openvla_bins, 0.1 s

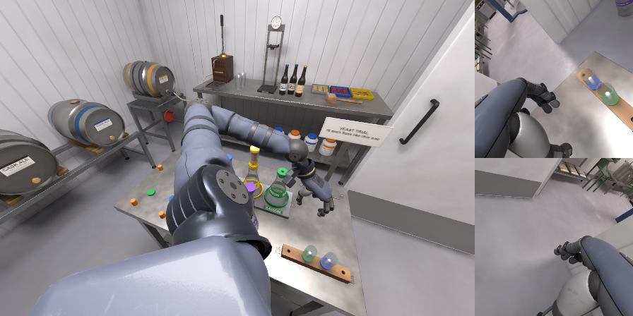R 496 394 83, 0 76 66, 96 -17 20, 96, tips 15 -12 123, 21 106 124, 4 106 125, -13 107 122, -28 104 102. L 253 170 550, 0 75 66, -85 -35 39, 53, tips 15 -12 124, 24 -81 125, 7 -80 125, -10 -40 66, -21 -39 60. Head 75 41. Camera 693, 0 -76 -66

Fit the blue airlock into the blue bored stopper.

128 128 128 128 128 128 255 128 128 128 128 128 128 128 128 128 128 128 128 128 128 128 132 140 124 128 139 137 141 128 128 128 128 128 128 128 128 128 128 128 128 128 128 128 128 128
